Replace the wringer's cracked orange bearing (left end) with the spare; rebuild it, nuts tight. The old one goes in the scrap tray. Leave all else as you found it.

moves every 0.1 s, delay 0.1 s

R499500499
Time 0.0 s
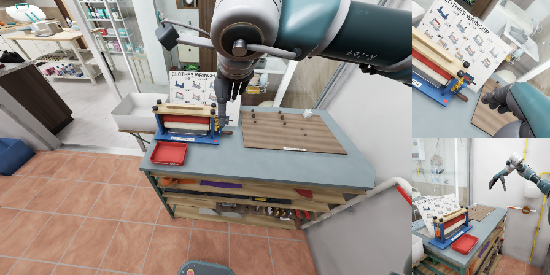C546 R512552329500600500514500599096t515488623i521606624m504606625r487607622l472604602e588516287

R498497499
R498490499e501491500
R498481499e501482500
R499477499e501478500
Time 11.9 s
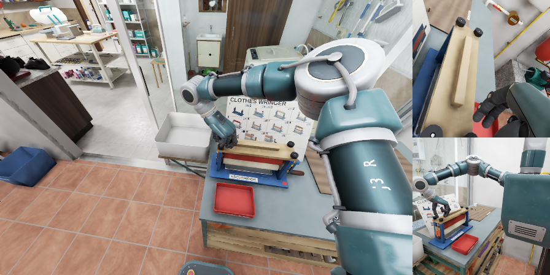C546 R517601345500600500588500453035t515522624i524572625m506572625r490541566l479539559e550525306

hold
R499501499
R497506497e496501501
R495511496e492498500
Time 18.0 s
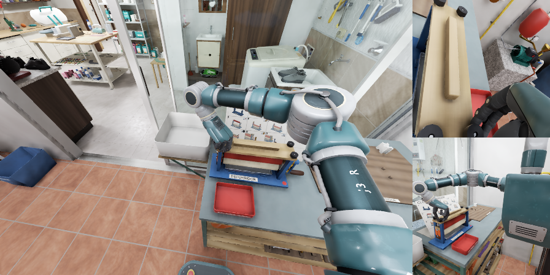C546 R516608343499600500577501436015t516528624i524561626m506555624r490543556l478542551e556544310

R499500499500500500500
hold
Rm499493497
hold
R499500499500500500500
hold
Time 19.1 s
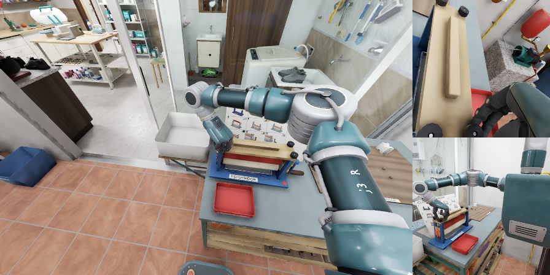C546 R515608343498600501575502434015t516528624i524561626m506554624r490543556l478542551e557545310

R502499502500526499500t500499500i500501500m499500500e500506501
R502500501499534500500t502499500i499502500m500501499
R502500500499544500500t502498500i499503500m500501499e509508499
R502500500499552500500t502498500i500503500m500501499
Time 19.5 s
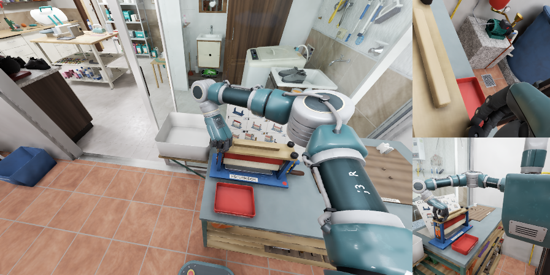C546 R516608344499600501539501408021t514525624i523563626m505558625r490543556l478542551e559548310

R501499499499557500500t502496500i500507500m500509500r500499502l500499501e526506494
R500499499499558500500m501511500r500498506l501498505
R500498499499557500500t499499500i500503499m501512500r500499505l500499504
R499499498499557501500t499502500m501505500r500499503l500500505e544504483
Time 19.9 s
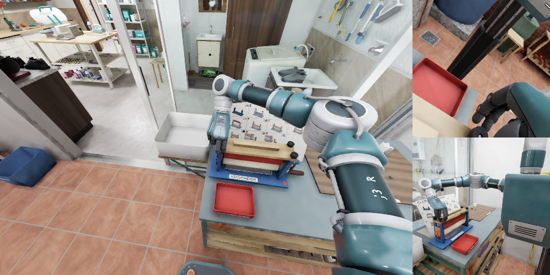C546 R516608344500600502462502407033t516522624i524569626m506569625r490541560l478540554e571550305

R499498497498557501500t499503500m500500501r500498504l500499504
R499498498498557501500m500498500l501499504e546496474
R499499498499557502500m500498500e543490472
R499499499499557501500t500501500r500500502
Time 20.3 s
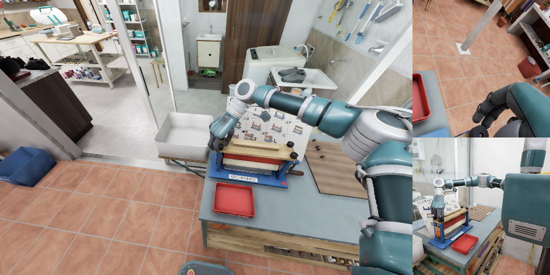C546 R516608344501600502407501462030t515524624i524569625m506569625r490539564l479539559e589548296

R499499498499554501500
R498498499499551502500l500500501e521473477
R498499498499544502500r500501501
R498499498499536501500e497459490
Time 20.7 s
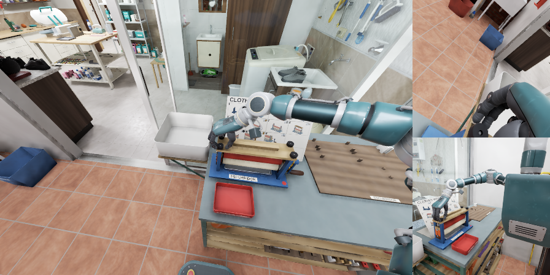C546 R516608344500600501405500532029t515525624i524569625m506569625r490540565l478539560e598537287

R498501498499530501500
R498500499500528500500
R498500498500527500500
R499499498499525500500e479469499
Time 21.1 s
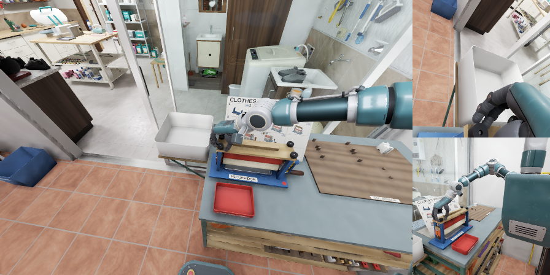C546 R516608344500600501426499567029t515525624i524569625m506569625r490540566l478539560e590517285

R499500498499523500500e496496501
R500501499500523500500e508515503
R499500499500525500500e511523505
R498500499500535500500e509533511
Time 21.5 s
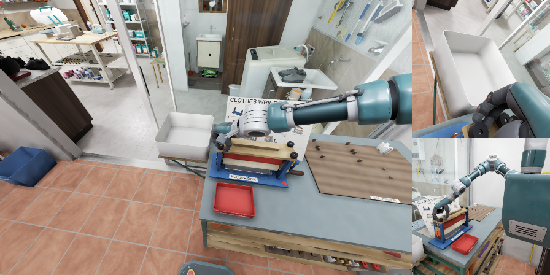C546 R516608344500600500452499588029t515525624i524569625m506569625r490540566l478539560e591520286

R498499499500546500500
R498500500500553500500m500499500
R498500500499555500500
R498501499499556500500e457500526
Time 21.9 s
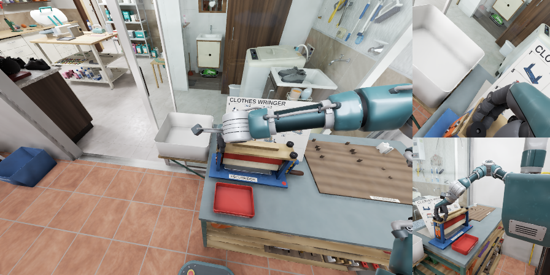C546 R516608344499600501520500598029t515525624i524569625m506568625r490540566l478539560e584527295

R499500499499556500500
R499500499499556499500e457504521
R499500498498556499500
R498501498498556500500e462508515
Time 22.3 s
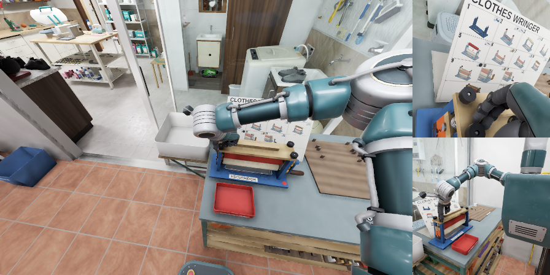C546 R516607344499600501584500554029t515525624i524569625m506568625r490540566l478539560e567528303

R498501498498555500500
R499500499499538500500e478505507
R499500499499517500500
hold
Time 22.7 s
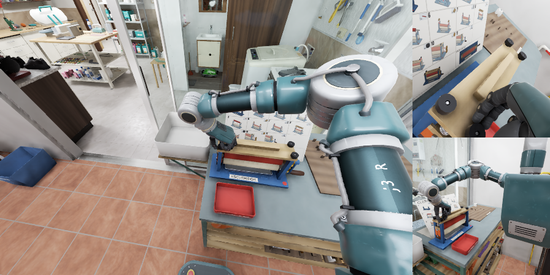C546 R516607344499600501600501503029t515525624i524569625m506568625r490540566l478539560e558530306

R499499498
Rt500501500i500499500m500498500
R498500500500499499500t500504500i500496500m500495500
R499500500
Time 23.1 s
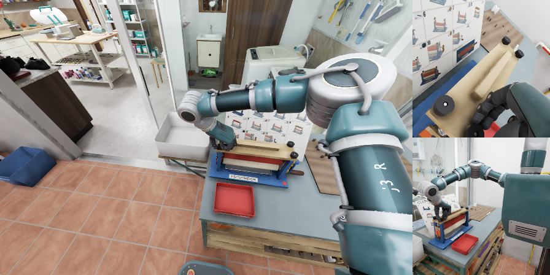C546 R516607344500600501600500503026t515526624i524568625m506567625r490540566l478539560e557530306

R499499500500498499500t500504500i500496500m500495500
R500499500500497500500t500499500i500496500m500495500
R500499500500493500500i500496500m500495500
R500499500500489500500i500495500m500495500
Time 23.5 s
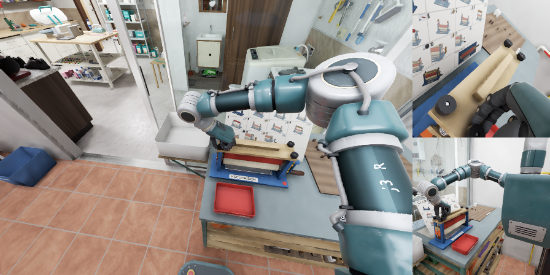C546 R517607344500600500600500509020t515526624i524563625m506560625r490540566l478539560e558530306

R499500499500481500500i500501500m500495500
R498500499501472500500t500504499i500499499m500499499
R498499499501460500500t500509498i499497498m500498498r500500499l501500498
R498499500501451500500t500511498i499494499r500500497l501500497e529488487
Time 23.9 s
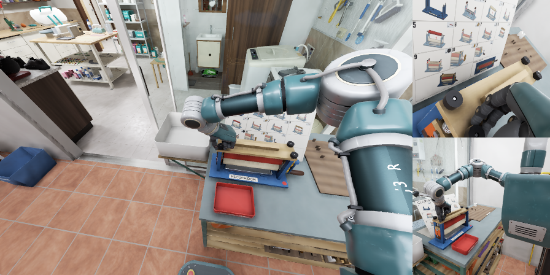C546 R517607344500600500589500546019t516527624i524563625m506559625r490540566l479539560e564527304

R499499499500446500500m500496498
R498498499500444500500t500510498i499493498r500500497l501500497e542493479
R498499499501444500500t500510497i499492497m500494497r500500497
R498498498501444500500t500511497i499491497l501500498e546502474
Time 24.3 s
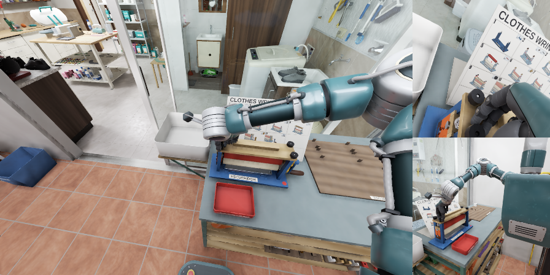C546 R516607345501600500531500595018t515529624i524563625m506559625r490540562l479539556e580524296

R498498497500446500500r500500497l500500498
R498498497500448500500l500500498e533503477
R498498497500454501500r500501497l500500498e520495482
R498498497500463501500
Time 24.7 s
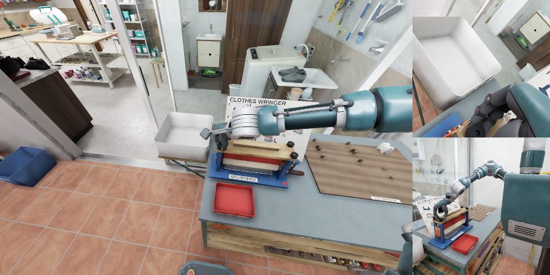C546 R516608344501600500459501591017t515530624i525564626m507560625r490540559l479539554e592525286

R498498497500470501500t500508498m499492497r500501498l500501498e505495493
R499498497500472501500
R499498497500472501500e515526498
R499498498500471501500t501508498i497490497r499501499l500501499e520547501
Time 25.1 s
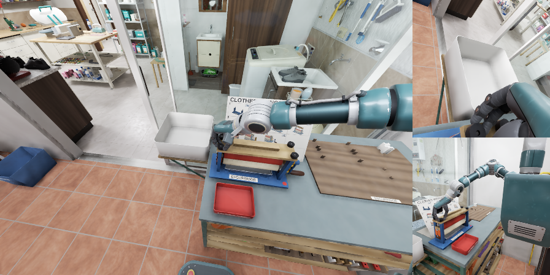C546 R516607344501600501425500566017t515530624i525563626m506560626r490541557l479540552e596527284

R499498497499470501500e517554503
R499498497499468500500e508553506
R500498497499462500500r500502499l500501500e498553511
R500498497499454500500
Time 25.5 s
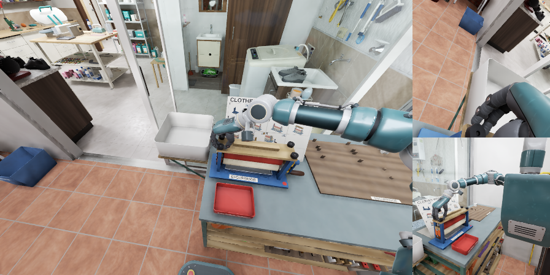C546 R516607344501600502403500524017t515530624i524564626m505560626r490542556l478541551e600548287

R500498497499448500500
R500499497499445500500
R500499496499444499500e457508531
R501499496499444499500e452499531
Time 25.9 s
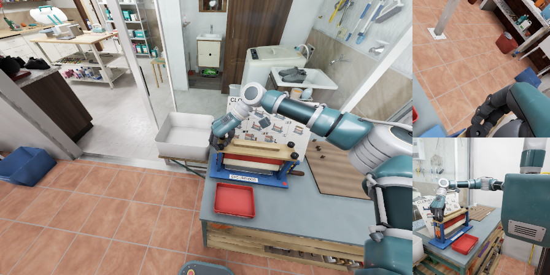C546 R516607344500600502413501451017t515530624i524564626m505560626r490543556l478542551e588556297

R501499496498443499500e449494528
R502499497498443499500e449495524
R502499497499444498500
R502499497500444498500e457488514
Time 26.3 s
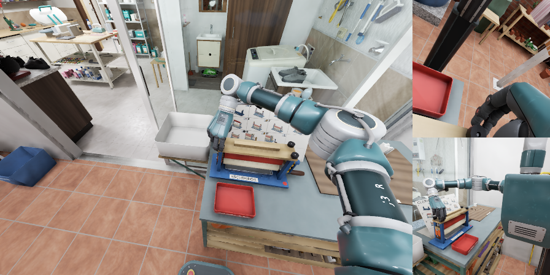C546 R516607344499600501475501403017t514529624i523563625m505559625r490543556l478542551e570554306

R502499498500444498500t503510498i499492498e462481510
R502499499500444498500e468480507
R502499499499444498500e476479503
R502500498500447498500
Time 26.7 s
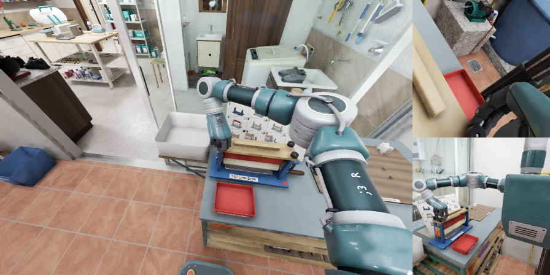C546 R516607344499600501552501414017t514528624i524562625m505558625r490543556l478542551e558546310

R501500498500465499500
R501500498500486499500t502512497m501495498
hold
hold
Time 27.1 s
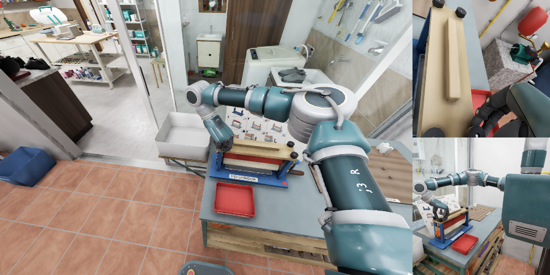C546 R516607344499600501576501435017t515527625i524561625m506558625r490543556l478542551e557544310

R500500499500500500500
hold
hold
hold
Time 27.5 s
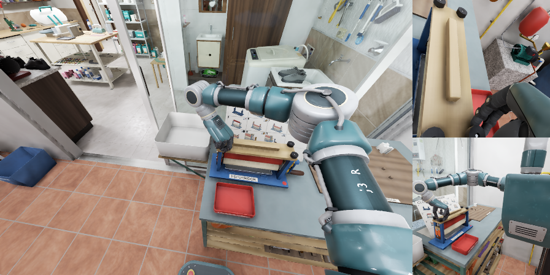C546 R516607344499600501576502435017t515527625i524561625m506558625r490543556l478542551e557544310

R500500499499507499500t501509498i499496499m500497499
R500500499499514499500t500503500i500499500m500499500
R500500499499524499500t500499500i500501500m500501500
R500500499499534499500t501498500i500501500e502507500
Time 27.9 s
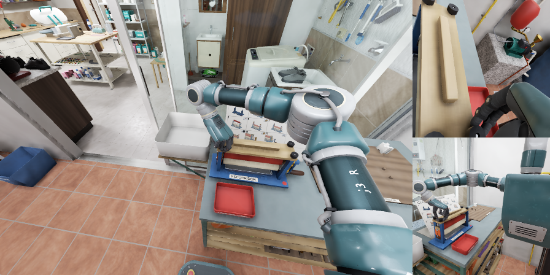C546 R516607344500600501564501423019t513527625i524562626m506559626r490543556l478542551e557545310

R500500499499545500500t502498500i500502500m500502500
R500499499500552500500t502498500i500503500m500502500e517507497
R500499499500556500500t501496500i500506500m500506499r500499502l500499501
R499498498499556500500t500498500m500508499r500498504l501498503e532505491
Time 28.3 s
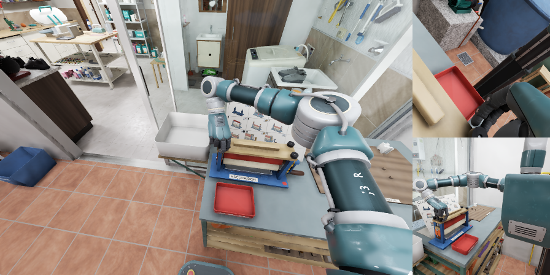C546 R517607344501600502501502400026t515524625i524565625m507564626r490543556l478542551e563548308

R498499498499556501500t500501500m500507499r500497505l501498506
R498498499499556501500m500504500r500499506l500499504e543502483
R499498498499557501500m499500500l500500502
R499498498499556501500m500498500r500501503l500500502e546494474
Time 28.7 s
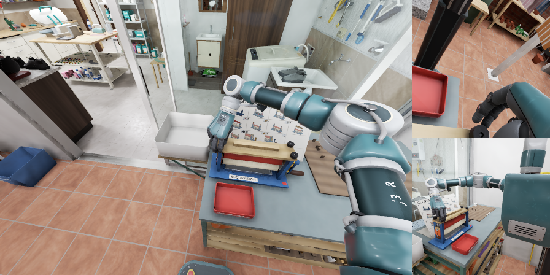C546 R516608344501600501430502429030t515524625i524569626m506570625r490541563l478540556e580549301

R498498498499556501500r500500502
R498498499500556502500r500500502e537485472
R498498498500554502500l501500501
R498499498500552501500r500499501l501500501
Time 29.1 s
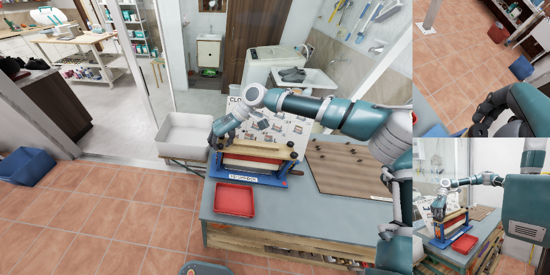C546 R516607344501600501400501499030t515524625i524569626m507569625r490541565l478540558e595542291

R497499498499545501500r500499501e509468484
R497499498499536502500l500499501
R497499499500531501500e486453494
R498500499500529500500
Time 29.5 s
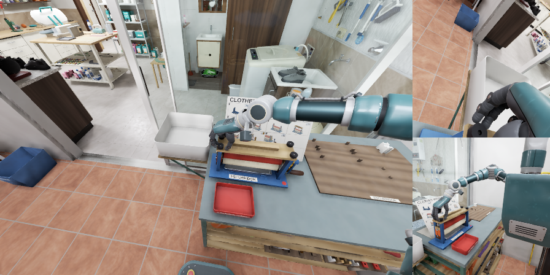C546 R516607344500600500414500552029t515524625i524569626m507569625r490540566l479539559e595527286

R498499499500526500500
R499500497500523500500e468460499
R499500497499521500500e483481500
R499500498499521500500e501505502
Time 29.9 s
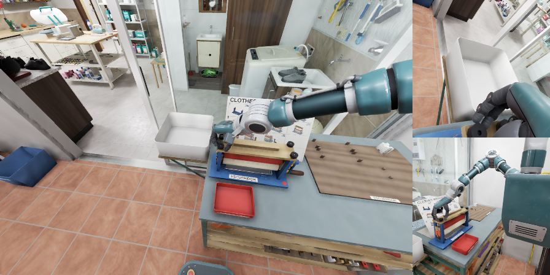C546 R516607344500600500436500577030t515524625i524569626m507569625r490540566l478539559e584510285

R499501499500522500500e513520504
R499500499500531500500e514529508
R499499500500542500500
R498499500500550500500
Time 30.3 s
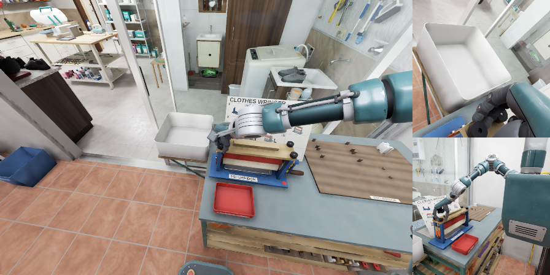C546 R516607344500600500476500597030t515524625i524569626m507569625r490540566l478539559e587519288

R497500499500553500500e464499523
R497501499500555500500
R498500499500555499500e454500523
R499501499499555499500e459511523
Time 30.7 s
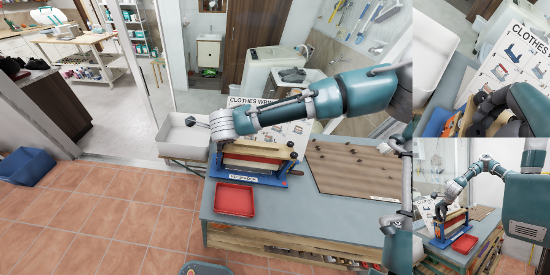C546 R516607344499600501550499587030t515524625i524569626m507569625r490540566l478539559e572519297

R499501499499556500500e466520522
R499501498499556500500
R499500498498555500500
R498500498498541500500
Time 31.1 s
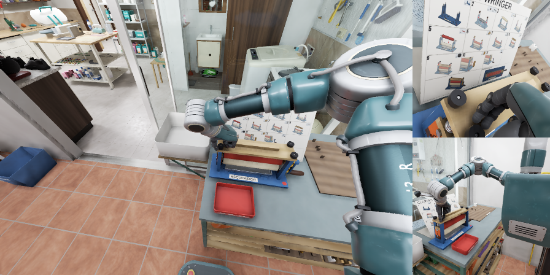C546 R517607344500600501597500526030t515524625i524569626m507569625r490540566l478539559e560527305

R497500498499521500500
R498500498
hold
hold
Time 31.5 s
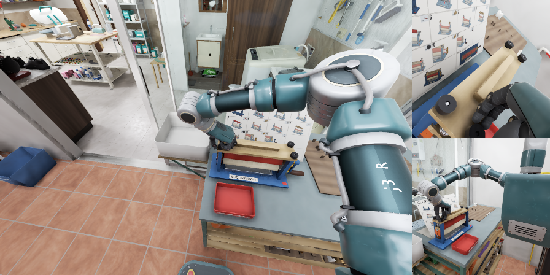C546 R516607344500600501600500508030t515524625i524569626m507569625r490540566l478539559e557529306

hold
hold
R500500500
hold
hold
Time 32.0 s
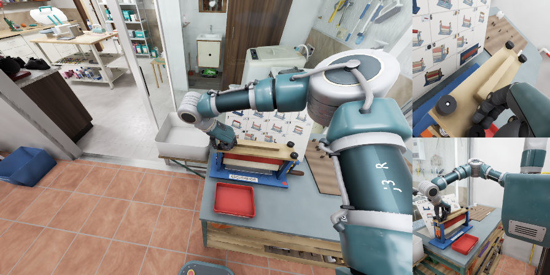C546 R517607344500600501600500508030t515524625i524569626m507569625r490540566l478539559e557529306

hold
R499500499500499500500t500505500i500496500m500497500
R498499500t500506500i500494500m500495500
R498499500500498500500t500506500
R498499500500496500500t500501499i500494500m500495500
